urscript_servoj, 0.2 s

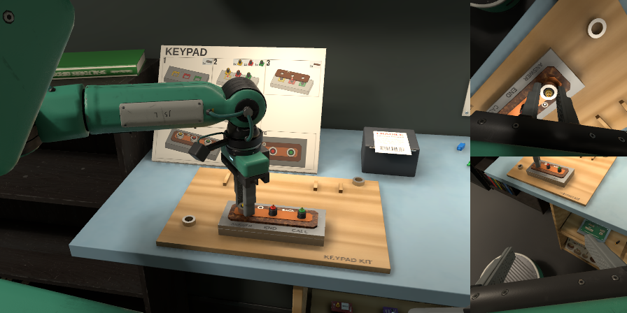R joints 0 61 40 143 -77 89 3, 374 -320 184, 49 55 -68, 72 -69 -4, 110. L joints 97 12 -96 75 -83 87 -167, 657 -2 58, 0 0 -100, 75 66 0, 25. Torso joints 530. Camera 0 -205 523, 84 28 -46, 30 -95 -3
servoj([-0.0050, 1.0689, 0.6950, 2.4981, -1.3437, 1.5512, 0.0460]) # right
rq_move(0) # right
servoj([1.6844, 0.2182, -1.6711, 1.3110, -1.4487, 1.5220, -2.9071]) # left
rq_move(198) # left
set_torso([0.530])

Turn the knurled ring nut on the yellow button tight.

servoj([1.6847, 0.2189, -1.6714, 1.3123, -1.4480, 1.5230, -2.9074]) # left
rq_move(163) # left
